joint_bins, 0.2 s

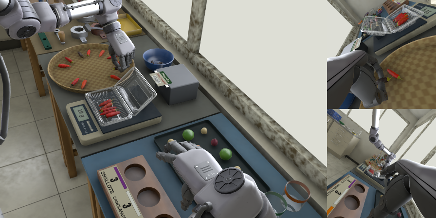R joints -5 25 117 92 -87 -67, 351 -156 887, 0 50 -86, 0 86 50, 96, tips 15 -12 123, 26 105 124, 5 106 125, -16 106 122, -40 102 103. L joints 19 33 67 67 -88 -89, 463 437 766, 0 1 -100, -25 97 1, 0, tips 16 -34 108, 22 -56 109, 5 -44 71, -11 -40 63, -27 -37 57. Torso joints 468. Base. Camera 108 -492 1432, 39 65 -65, 88 -47 6

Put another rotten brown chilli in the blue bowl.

128 128 128 128 128 128 255 128 128 128 128 128 128 128 128 128 128 128 128 128 128 128 128 128 129 128 128 129 0 128 128 128 128 128 128 128 128 127 128 128 127 128 128 128 128 128 128 128
